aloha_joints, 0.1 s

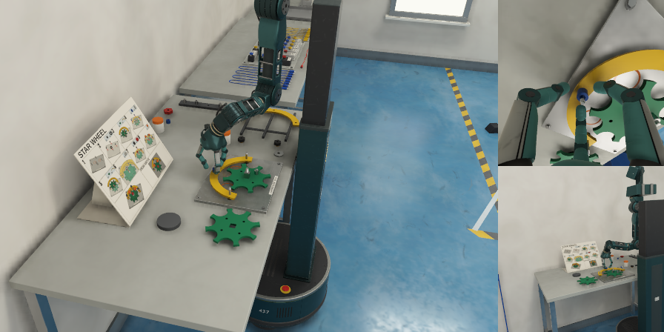R joints -73 -6 109 -38 -88 -112, 226 251 53, 0 0 -100, -100 -3 0, 43, tips 0 -30 153, 27 16 153, -25 14 153. Torso joints 820. Base. Camera -227 1664 1053, 18 -81 -56, -97 -23 2
[-1.276, -0.113, 1.902, -0.655, -1.535, -1.960, 0.29, 0.000, -0.030, 0.153, 0.027, 0.016, 0.153, -0.025, 0.014, 0.153, 0.820, 0.000, 0.000, 0.000]

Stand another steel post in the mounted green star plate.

[-1.227, -0.121, 2.028, -0.646, -1.610, -2.056, 0.28, 0.000, -0.030, 0.153, 0.026, 0.016, 0.153, -0.024, 0.014, 0.153, 0.820, 0.000, 0.000, 0.000]
